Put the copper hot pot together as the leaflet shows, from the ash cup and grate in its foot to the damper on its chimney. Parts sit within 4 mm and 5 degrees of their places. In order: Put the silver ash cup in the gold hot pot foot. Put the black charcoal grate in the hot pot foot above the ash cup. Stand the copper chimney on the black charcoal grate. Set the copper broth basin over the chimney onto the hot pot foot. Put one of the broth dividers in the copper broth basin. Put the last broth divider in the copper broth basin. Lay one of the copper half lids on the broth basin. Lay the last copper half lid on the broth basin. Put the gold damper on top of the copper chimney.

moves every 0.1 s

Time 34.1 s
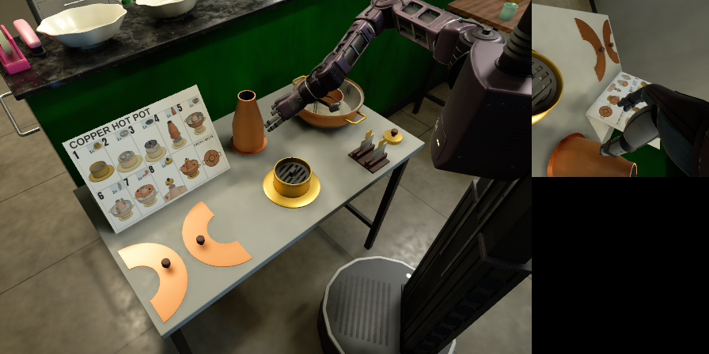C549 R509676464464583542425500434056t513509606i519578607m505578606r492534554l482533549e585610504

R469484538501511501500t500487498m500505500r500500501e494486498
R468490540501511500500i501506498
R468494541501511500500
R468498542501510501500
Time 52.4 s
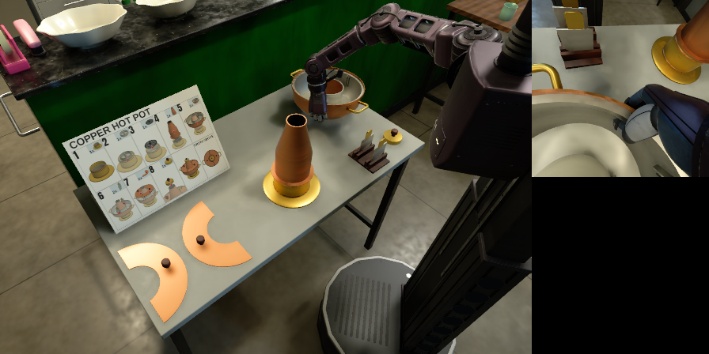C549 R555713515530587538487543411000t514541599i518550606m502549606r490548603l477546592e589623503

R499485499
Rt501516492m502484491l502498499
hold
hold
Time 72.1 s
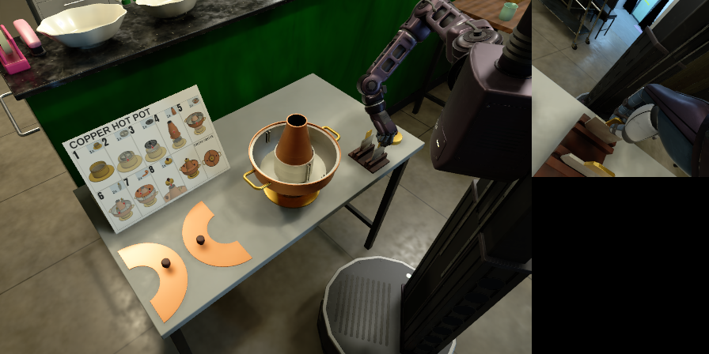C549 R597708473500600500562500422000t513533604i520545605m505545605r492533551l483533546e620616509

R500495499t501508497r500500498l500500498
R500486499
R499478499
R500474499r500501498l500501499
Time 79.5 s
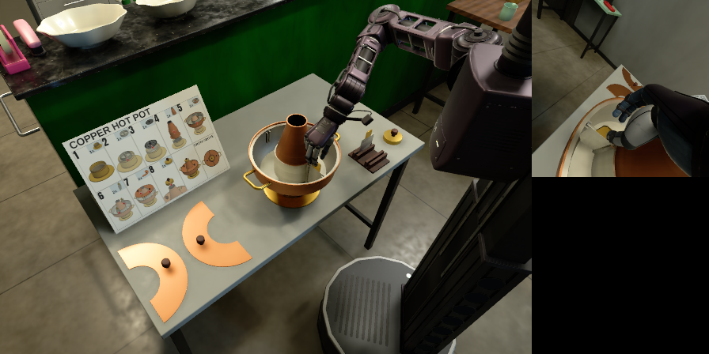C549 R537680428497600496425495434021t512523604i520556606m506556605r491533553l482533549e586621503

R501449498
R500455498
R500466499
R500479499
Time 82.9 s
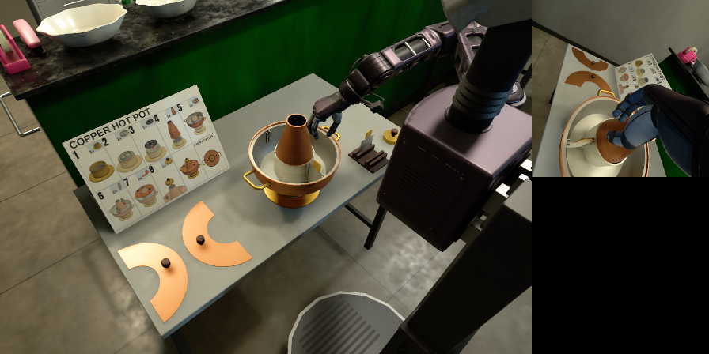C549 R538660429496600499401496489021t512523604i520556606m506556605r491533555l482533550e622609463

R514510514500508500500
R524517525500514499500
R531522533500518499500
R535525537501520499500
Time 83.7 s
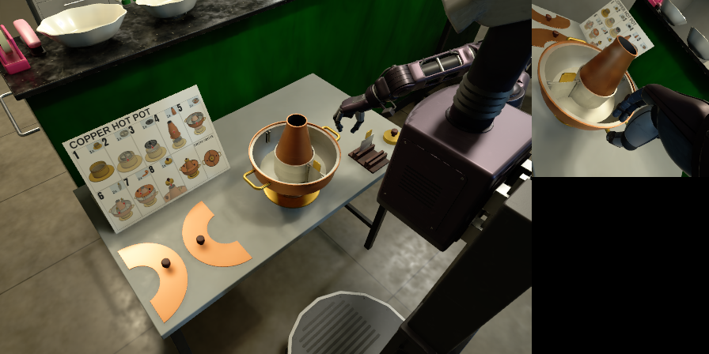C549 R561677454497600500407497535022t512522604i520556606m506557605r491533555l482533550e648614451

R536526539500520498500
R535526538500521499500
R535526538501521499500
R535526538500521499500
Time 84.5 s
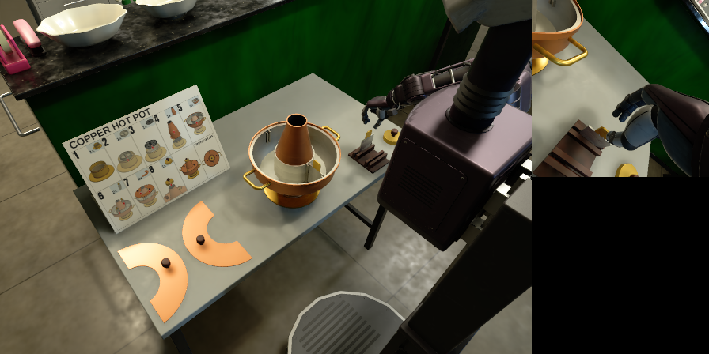C549 R588696483500600499436500577022t512522604i520556606m506557605r491533555l482533550e655615445

R503502503
hold
R499499499500500500500
hold
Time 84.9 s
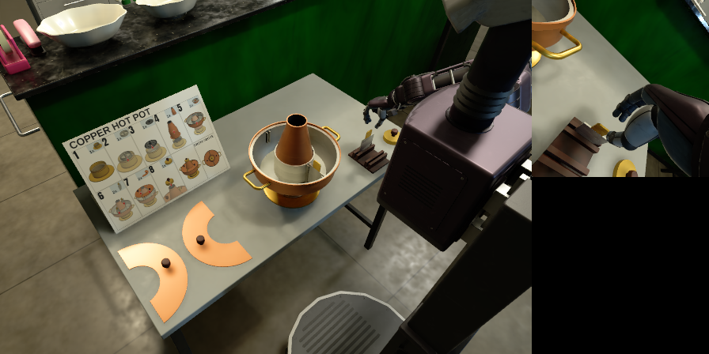C549 R589697484500600500438500578022t512522604i520556606m506557605r491533555l482533550e655615445

hold
R499506499
R498513499
R498519499
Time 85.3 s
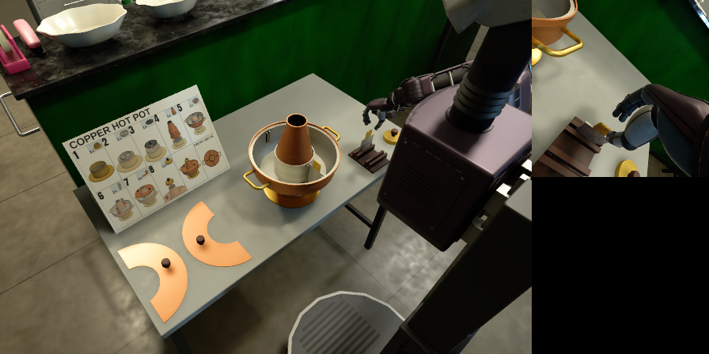C549 R589699484500600500438500578022t512522604i520556606m506557605r491533555l482533550e654616446

R499521499t500501500i500499500e490507507
R499520499t501506499i500496499m499498499l500500499
R498515500t500503500i500498500m500497500l501500500
R499510499t501504499i500498499m500498500
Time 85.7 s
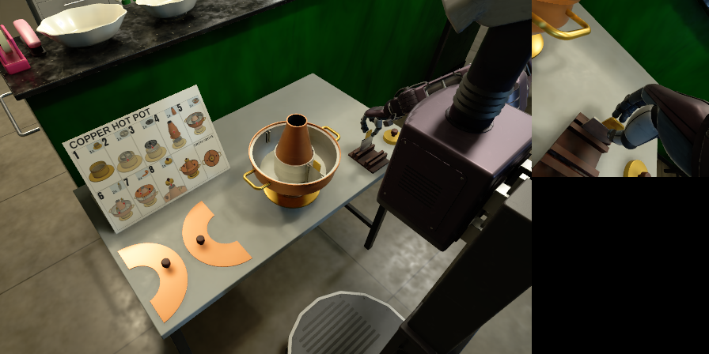C549 R588707484500600500438500578017t513525604i520553605m505555605r491533555l482533550e651619448

Rt500499500i500501500
hold
Rt500502501i500497501m500496501
Ri500496500m500496500
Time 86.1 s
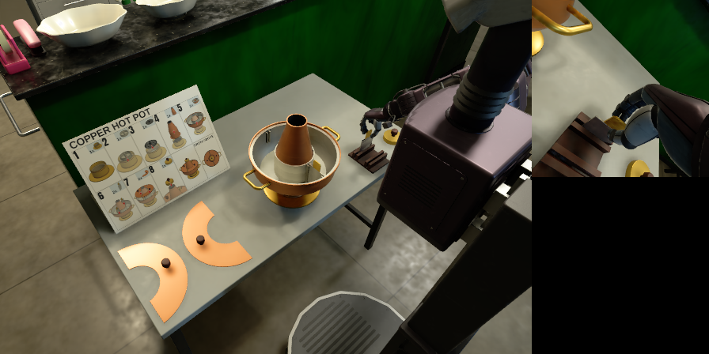C549 R588708484500600500438500578016t513525604i520553605m505553605r492533555l483533550e650620449

Rt500504500i500494500m500495500
Rt500505500i500494500m500495500
Rt500505500i500495500m500495500
Rt500505500i500494500m500495500
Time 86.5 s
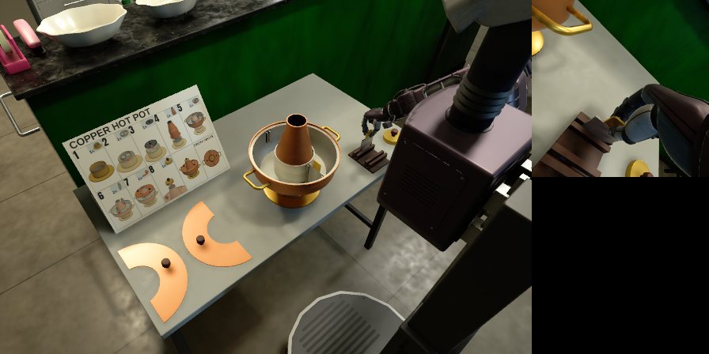C549 R588708484500600500438500578003t513531605i520546606m505547605r492533555l483533550e650620449

Rt500505500m500495500
Rt500503499i500498499m500499499
Rt500507497i499496498m499498498r500501499l500500499
Rt501510496i499496498m499497498r500500497l500500498
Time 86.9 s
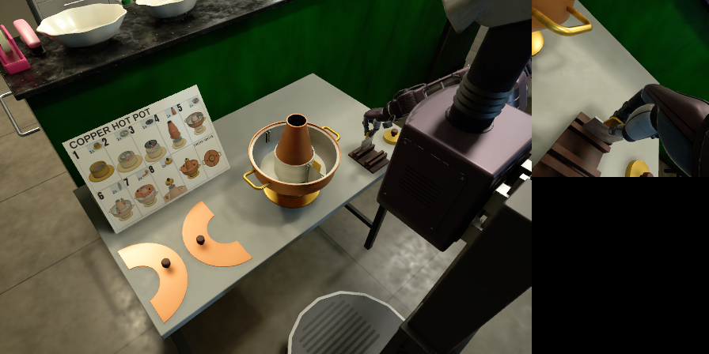C549 R588708484500600500438500578000t513531605i520543606m505545605r492534555l483533550e650620449

Rt501511496i499498498
Rt501512496i499497498m500496498r500500498l501500498
R499495499m500496499r500500498l501500498
R499486499r500500498
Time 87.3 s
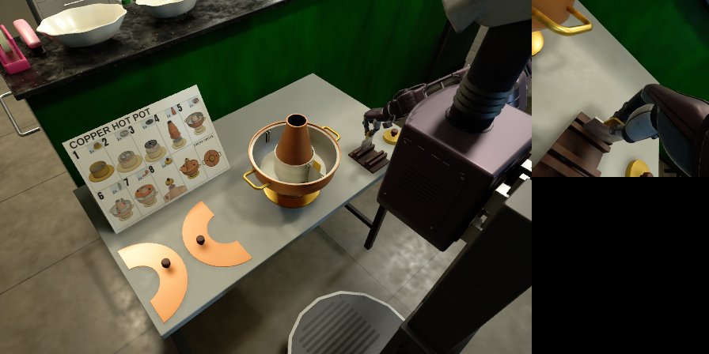C549 R588708484500600500438500579000t512532605i520542606m505544605r492534552l483533547e651619449

R500478499r500500498l500500498
R500473499
R500472499r500500498l500500498
R499474499
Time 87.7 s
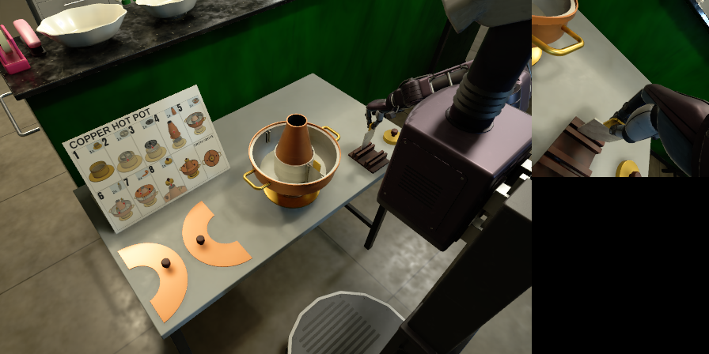C549 R589698484500600500438500579000t512532605i519542605m505544606r492533550l482533545e655615446

R499481499
R499491499
hold
hold
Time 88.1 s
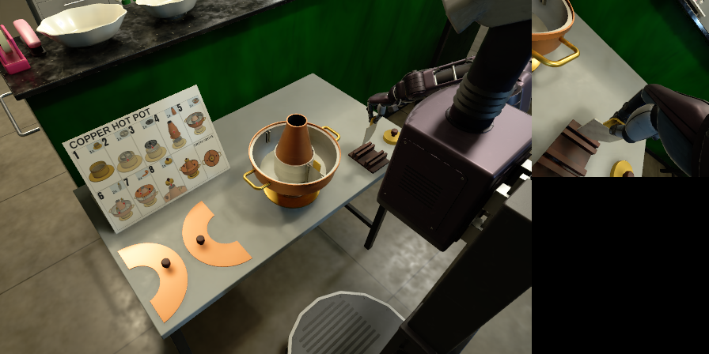C549 R588693484500600500438500578000t512532605i519542605m505544606r492533549l482533544e656613445

hold
hold
R492492502500496500500
R484483505500491500500
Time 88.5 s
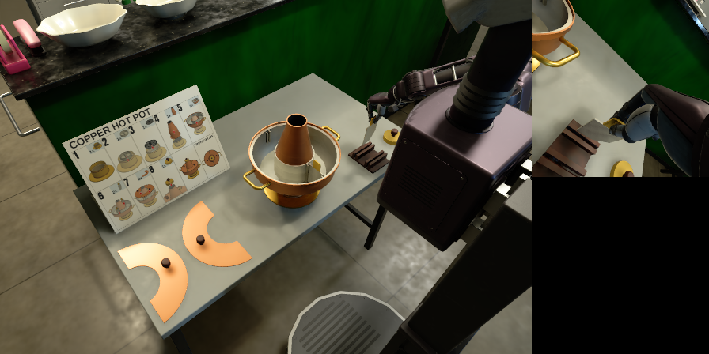C549 R588692484500600500437500577000t512532605i519542605m505544606r492533549l482533544e656613445

R474472509500484500500
R468465512500479500500
R463460514500476500500
R460460514500475500500
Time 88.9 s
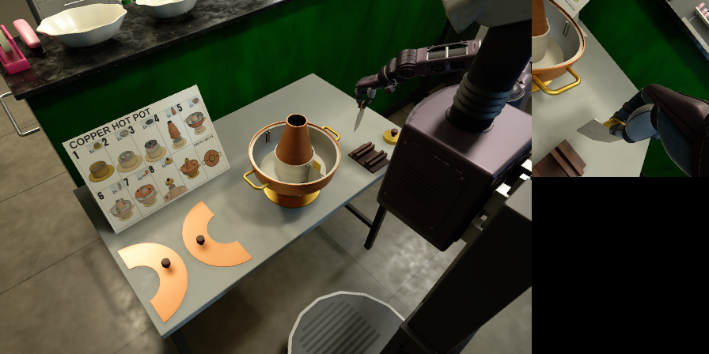C549 R576679489500600500419500558000t512532605i519542605m505544606r492533549l482533544e651612449

R457462510500474500500t503512497m500496498r500501499l500501499
R454465507501473501500e465492522
R450471503501473501500
R447477499500473501500
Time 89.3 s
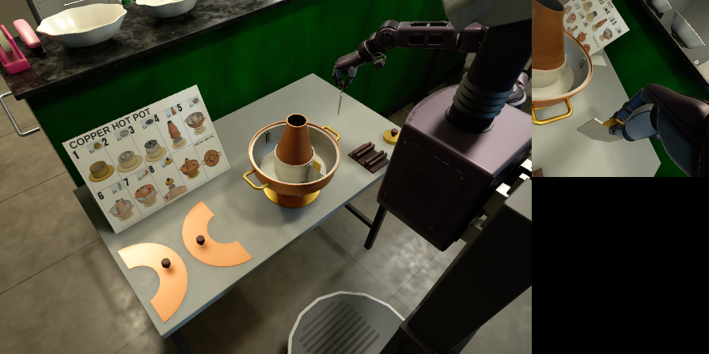C549 R557665493499600501403499524000t513532605i520542605m506544606r492534548l482534543e638609457

R446487492500474500500t502512496r500501499l500501499
R445495487500475500500
R446499480501474500500
R448501474501474501500m499495497r499501500
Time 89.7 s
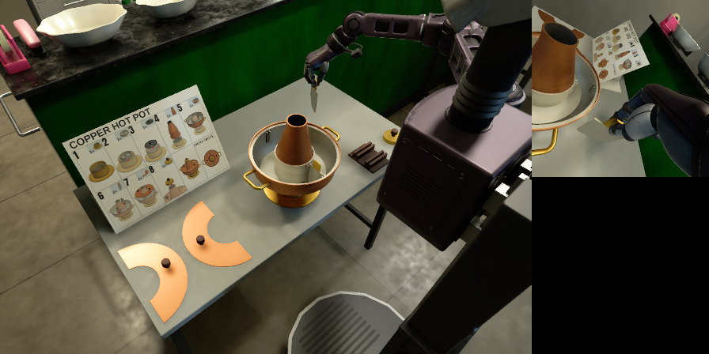C549 R535662489499600500401499488000t513532605i520542605m506544606r492535547l482535543e617611464

R452503468500474501500e453505503
R455504465500475501500
R458505462500476500500
R462506461501477500500
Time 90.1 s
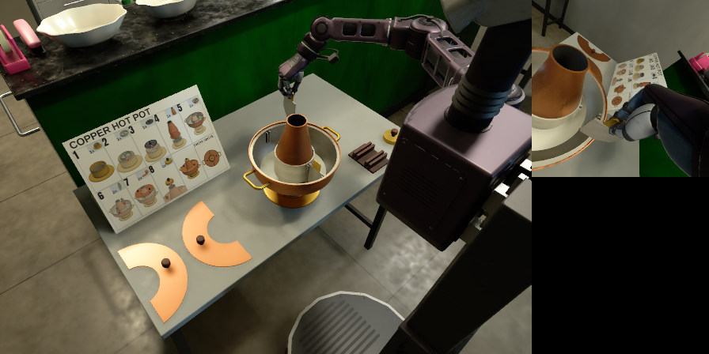C549 R516664476499600499411498454000t512532605i520542606m505544605r491536547l482535542e597614464

R470504466500481500500
R479503475500487500500
R489501486500493500500
hold
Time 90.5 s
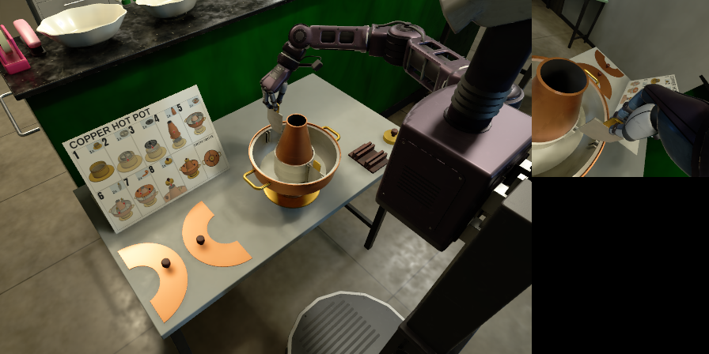C549 R507666465499600499423499437000t512532605i520542606m505544605r491536547l482535542e586616462

hold
hold
hold
R499503498500504500500
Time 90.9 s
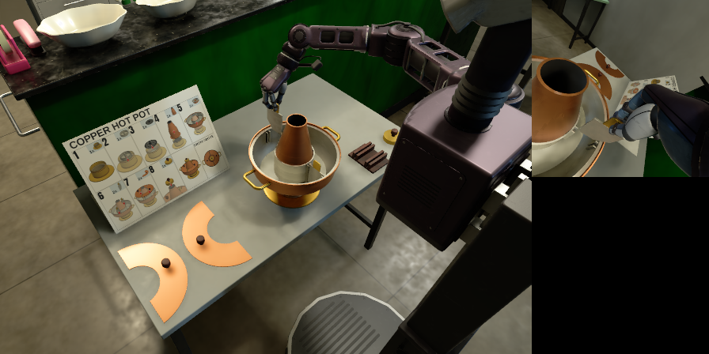C549 R507666465499600499423499436000t512532605i520542606m505544605r491536547l482535542e586616462

R498506497500507500500
R498511497e502501500
R499514498501503500500
R500515499
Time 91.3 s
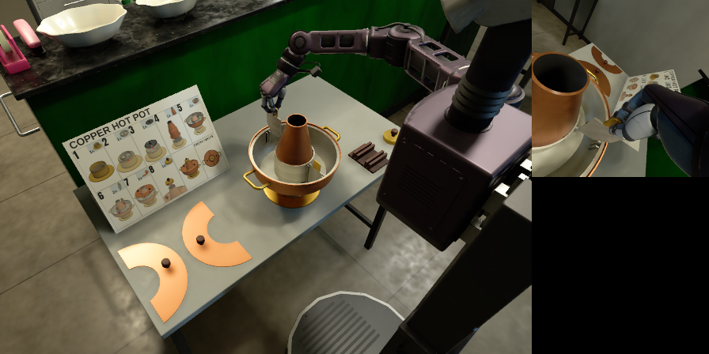C549 R506670465499600499419499442000t513532605i520543606m505544605r491536547l482535542e586617462

R500516498
R500516498
R501517498
R501517498
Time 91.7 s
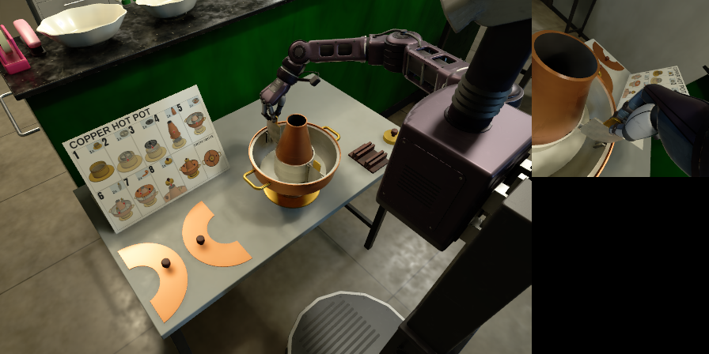C549 R506677465499600500419499442000t513532605i520543606m505544605r491536547l482535542e586621461

R501518497
R501519497
R500520498
R500519499
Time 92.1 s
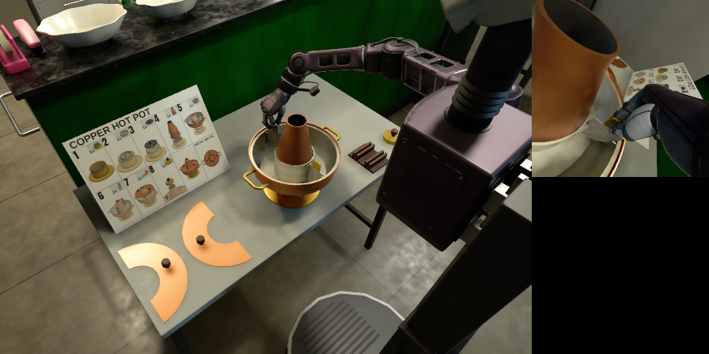C549 R507685464499600499419499442000t513532605i520543606m505544605r491536547l482535542e585626460

R500517499
R500511498
Rm500496498
hold
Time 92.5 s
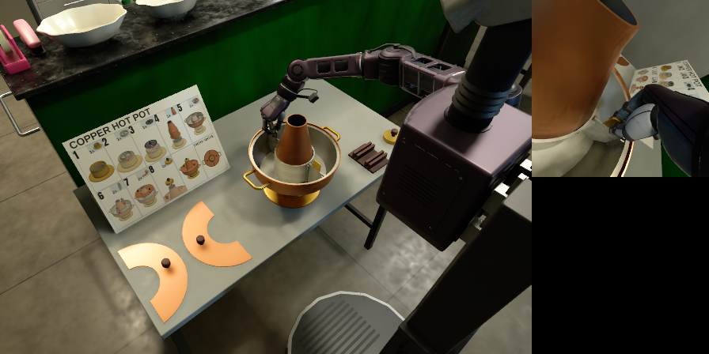C549 R507690464499600500419499442000t513532605i520543606m505544605r491536547l482535542e584629459

hold
hold
Rt501506498i500498499m500498499
Rt500499500i500501500m499500500
Rt500498500i500502501m500502500
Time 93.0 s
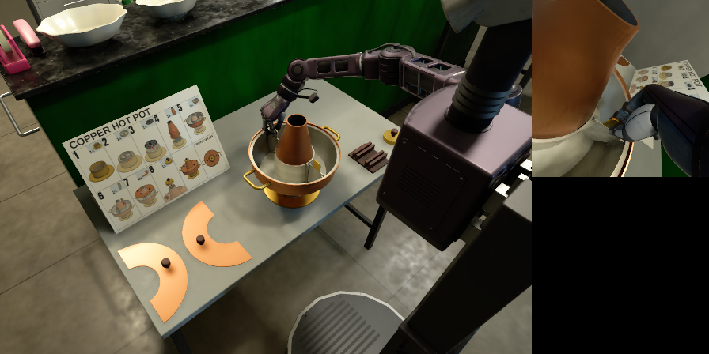C549 R507690464499600500419499442001t512530605i520542606m505544605r491536547l482535542e585629459

R500500499t500497500i499505501m500505500
Rt500492499i500513500m500510500r500500501l500500501
Rt500490499i500516499m500509500r500497503l500499504
Rt500495499i501512499m500506500r500499505
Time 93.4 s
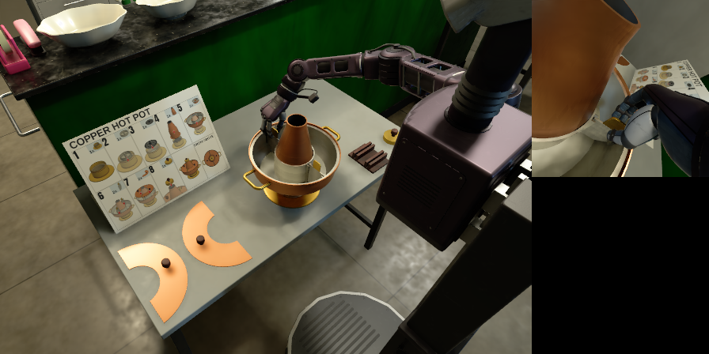C549 R507690464499600500419499442020t512522605i519555605m505554605r491534549l481534545e584629459

Ri501504499r500499503
Rt500501500r500500502l501498503
Ri500498500r500500502l501499503
R500494499l501500503
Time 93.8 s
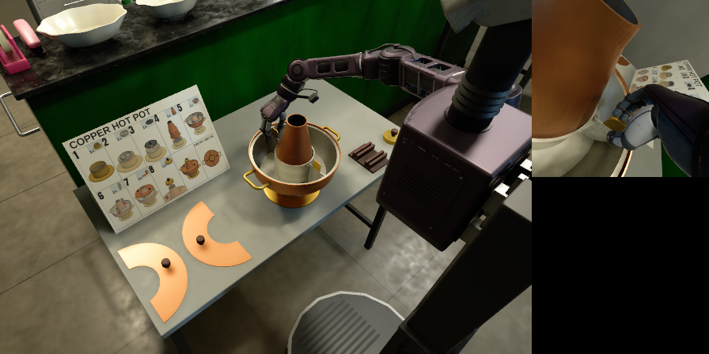C549 R507690464499600500419499442021t512522604i520556605m505555605r491534553l482532549e584629459

R500485499r500500502l500500501e502489504
R500472499r500500502l500500501e504482506
R500459498e506477507
R500457498e507478506
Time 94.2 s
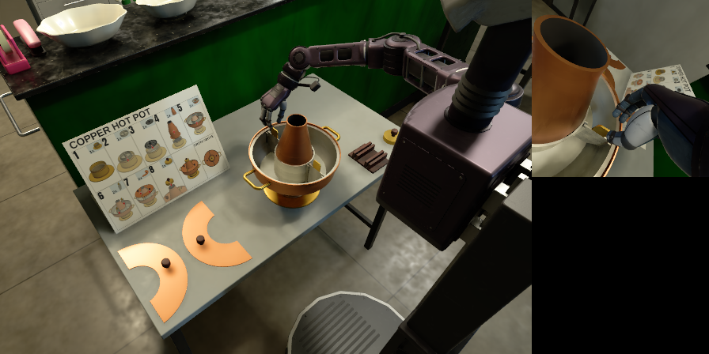C549 R507678464499600500418499442021t512522604i520556605m505555605r491534555l482533550e586622461

R500464498e503481505
R500478499
R500490499
R500497499
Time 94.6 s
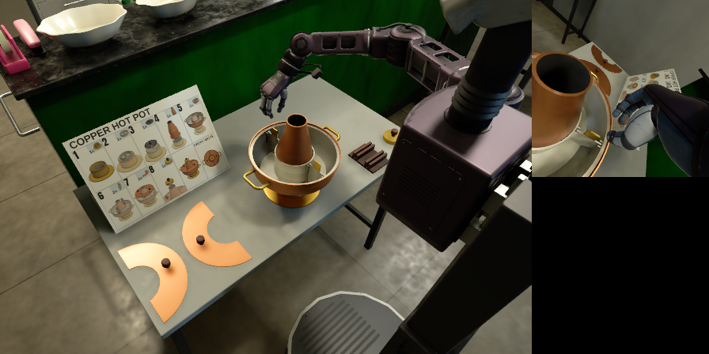C549 R507670464499600500419499442021t512522604i520556605m505555605r491534555l482533550e588617462

hold
hold
hold
B500505500
B500515500
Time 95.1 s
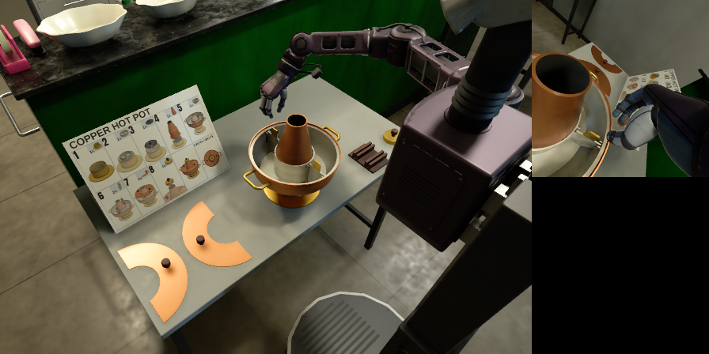C549 R506670464499600499419499442021t512522604i520556605m505555605r491534555l482533550e587617462

B500526500
B500536500
B501545499
B501553499
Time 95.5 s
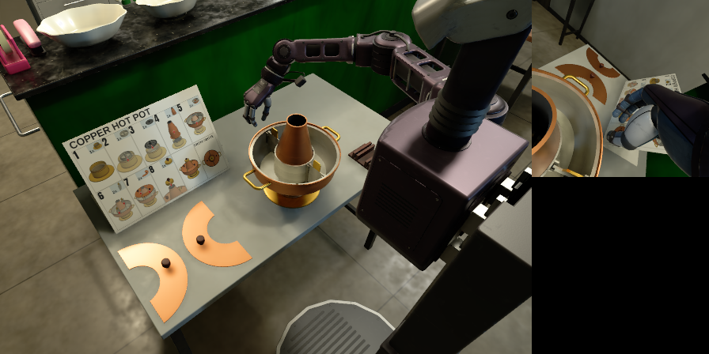C549 R493670453499600500419499442021t512522604i520556605m505555605r491534555l482533550e576617453

B501560499
B501564500
B501568499
B500569499
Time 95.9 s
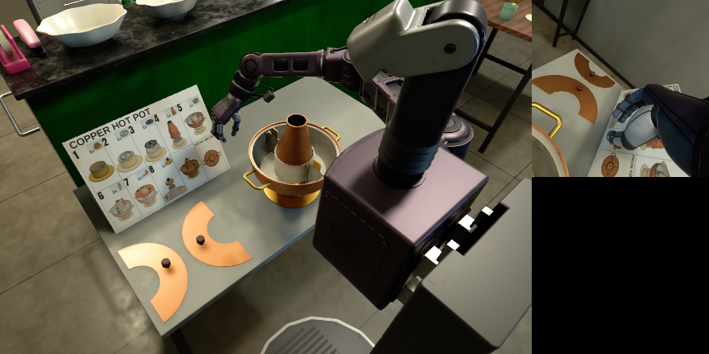C549 R472670436499600500418499442021t512522604i520556605m505555605r491534555l482533550e555617436

B500568499
B501566500
B501561500
B500556499
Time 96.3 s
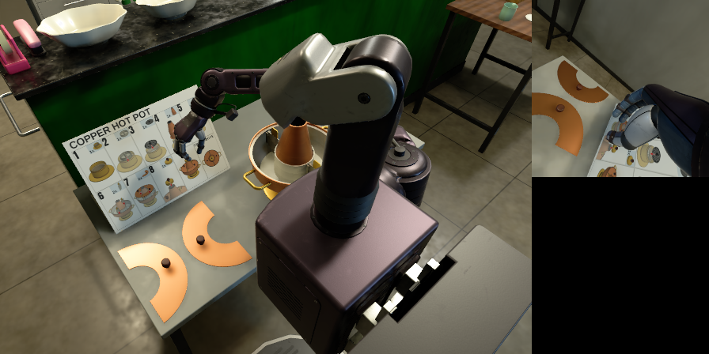C549 R450670419499600500418499442021t512522604i520556605m505555605r491534555l482533550e534617419

B500550499
B501540500
B501530500
B500520500
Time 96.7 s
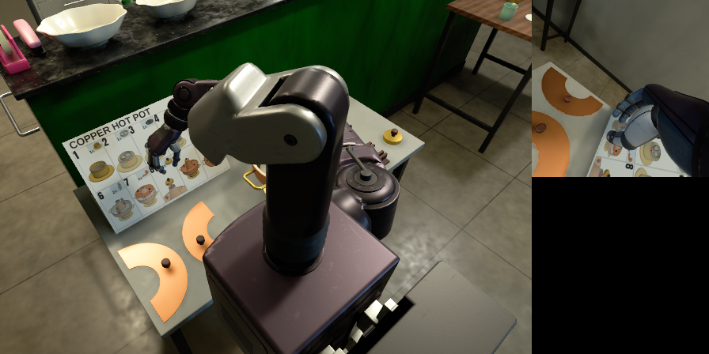C549 R438670409499600500418499443021t512522604i520556605m505555605r491534555l482533550e520617407

B500509500
hold
hold
hold
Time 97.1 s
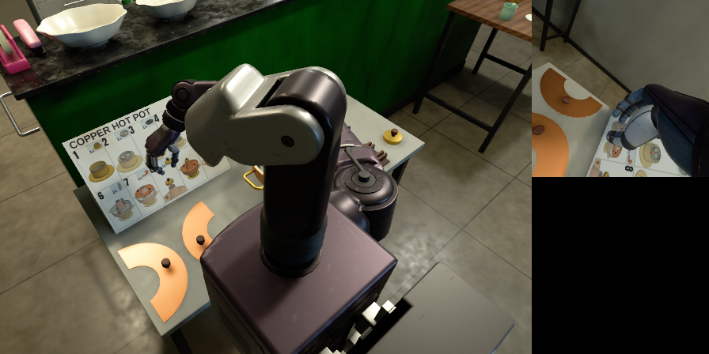C549 R438670409499600500418499443021t512522604i520556605m505555605r491534555l482533550e518617406

hold
hold
R502507494503500500500t500493500i500508500m500508500
R507517491506499501500
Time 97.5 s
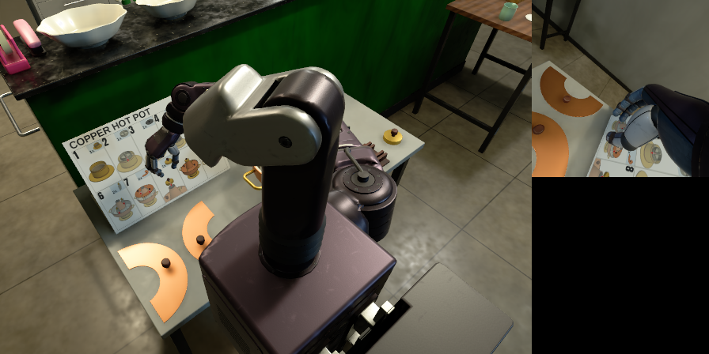C549 R438672407499600502418500442028t512519604i520560605m505560605r491534555l482533550e518617406

R512530486510499502500e516505501
R514539483513499502500e515504501
R516545479514499502500e515508500
R517547478515499502500e511511500
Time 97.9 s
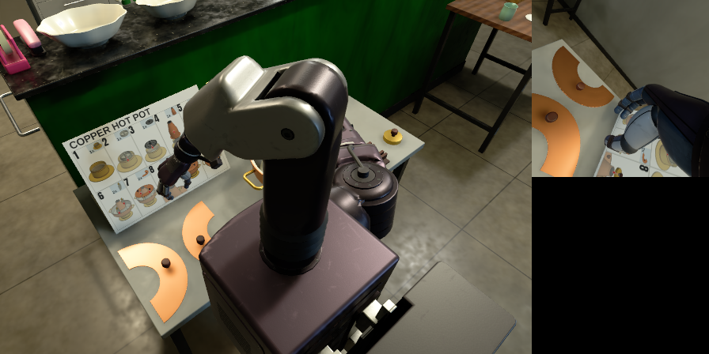C549 R444688401496598520419509442035t512516604i520564605m505563605r491534555l482533550e524620406

R517547478515499503500e509515498
R517547478515499503500e509525495
R517546479515500504500e512535491
R516544480514501504500
